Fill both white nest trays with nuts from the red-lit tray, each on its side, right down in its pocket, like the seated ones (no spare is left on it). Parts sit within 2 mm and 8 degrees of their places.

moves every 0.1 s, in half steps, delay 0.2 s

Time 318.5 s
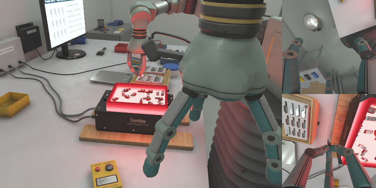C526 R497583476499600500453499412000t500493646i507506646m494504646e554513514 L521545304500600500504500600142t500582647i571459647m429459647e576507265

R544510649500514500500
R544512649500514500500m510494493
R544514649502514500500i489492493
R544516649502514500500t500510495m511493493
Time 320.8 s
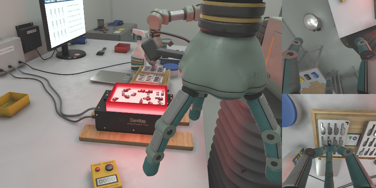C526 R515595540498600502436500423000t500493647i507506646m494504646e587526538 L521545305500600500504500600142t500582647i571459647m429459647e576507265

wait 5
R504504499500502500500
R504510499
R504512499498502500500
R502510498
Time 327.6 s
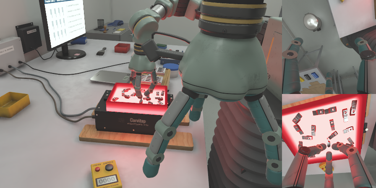C526 R500586427500600500569500427018t500483646i515509647m486509647e536512486 L521545304500600500504500600142t500582647i571459647m429459647e576507265

R502518502
Rt500503500i497498500m504498500
R502504502t500504500i496497500m505497500
Rt500504500
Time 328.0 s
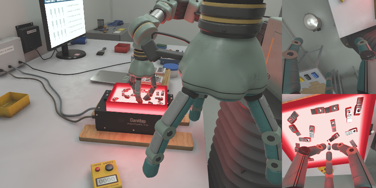C526 R500591427500600500570500428018t500483646i515509647m486509647e535515486 L521545304500600500504500600142t500582647i571459647m429459647e576507265

Rt500504501i496497500m505497500
Rt500504501i496497500m500500499
Rt500505500i495498500m499500500
Rt500506500i497499500
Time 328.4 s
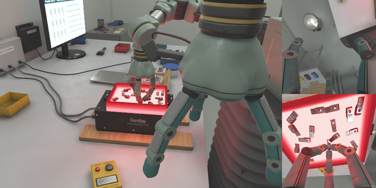C526 R500591427500600500570500428007t500488647i510506647m491505647e535515486 L521545304500600500504500600142t500582647i571459647m429459647e576507265

R504498501t500504498i496498497m504497498
Rt500507496i491494494m511494495
Rt500507495i489493493m512493494
Rt500509495i489492493m512494494
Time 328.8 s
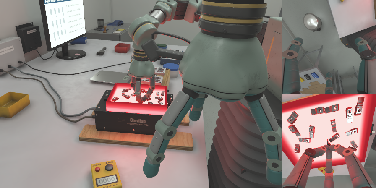C526 R500591427500600500570500428002t500492647i508506647m491505646e535515486 L521545304500600500504500600142t500582647i571459647m429459647e576507265

Rt500508496
Rt500509495i488492492m512494493
Rt500508496i489493493m510495494
Rt500509495i488492492m512494493
Rt500508496i489492493m510495494
R502498502t500509495i488492492m512494493
R502492502t500510494i486491491m513493492
R502482502t500509495i488492492m512494493
R502470502t500508496i490493494m509495495
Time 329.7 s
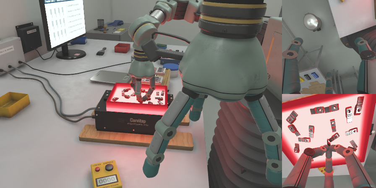C526 R500591426500600500570500428000t500492646i507505646m493503646e535515486 L521545304500600500505500600142t500582647i571459647m429459647e576507265

R502460502
R502462500
R502468500
R504478501
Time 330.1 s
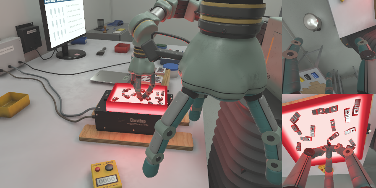C526 R500588427500600500570500428000t500492646i507506646m494503646e536513486 L521545304500600500505500600142t500582647i571459647m429459647e576507265

R502484502
R502490502
hold
hold
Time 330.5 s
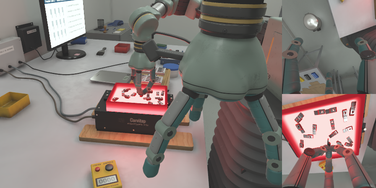C526 R500584426500600500570500428000t500492646i506506646m494503646e537511486 L521545304500600500504500600142t500582647i571459647m429459647e576507265

hold
R506494524500508500500
R509492549500516500500
R514492584500528500500
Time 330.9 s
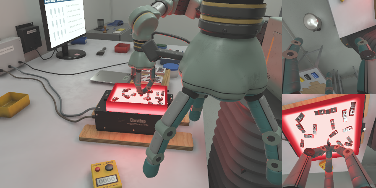C526 R500583427500600500570500428000t500492646i506506646m494503646e537511486 L521545304500600500504500600142t500582647i571459647m429459647e576507265

R517494611500536500500
R521496634500546502500
R522498649502550502500
R523500655502552500500
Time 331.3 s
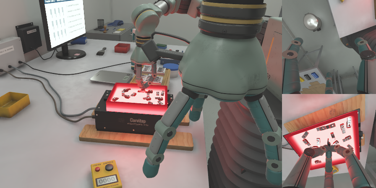C526 R502582440500600500558500418000t500492646i506506646m494503646e541511495 L521545304500600500504500600142t500582647i571459647m429459647e576507265

R522502657502554500500
R522504657500554500500e580514589
R522506657500554500500e583516584
R522508657500554500500e580518573
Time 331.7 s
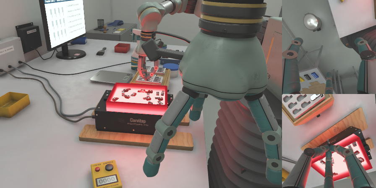C526 R505583465499600500531501405000t500492646i506506646m494503646e553512512 L521545304500600500504500600142t500582647i571459647m429459647e576507265

R522508657502554502500
R522510657502554502500
R522510657502554502500
R524512658502554500500
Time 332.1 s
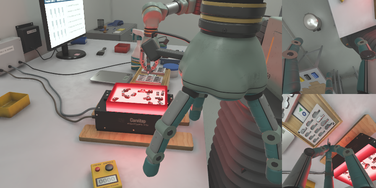C526 R509584490499600500501500400000t500492646i506506646m494503646e568515525 L521545305500600500504500600142t500582647i571459647m429459647e576507265

R523514655502554500500
R523518655500554500500
R521522653500552502500
R522526639500548502500t500509495i490492493m510495494
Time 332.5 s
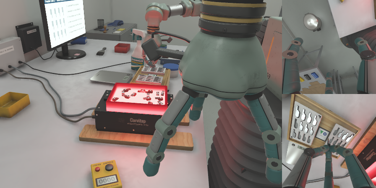C526 R512587516498600501471501404000t500492646i506506646m494503646e580520534 L521545305500600500504500600142t500582647i571459647m429459647e576507265

R519528620502542502500
R514530593502532500500t500510495i488491492m512494493e509512504
R510528565502522500500t500508496i491493494m509496495
R507522538502514500500
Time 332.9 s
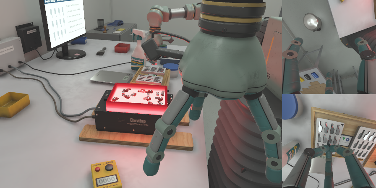C526 R515591538498600501447500415000t500492646i506506646m494503646e587525537 L521545305500600500504500600142t500582647i571459647m429459647e576507265

R504514519
R505508507
hold
hold
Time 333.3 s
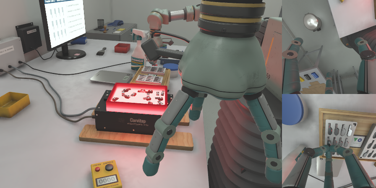C526 R516595545498600502440500420000t500492646i506506646m494503646e588526538 L521545305500600500505500600142t500582647i571459647m429459647e576507265

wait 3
R503496496
R501496494
hold
hold
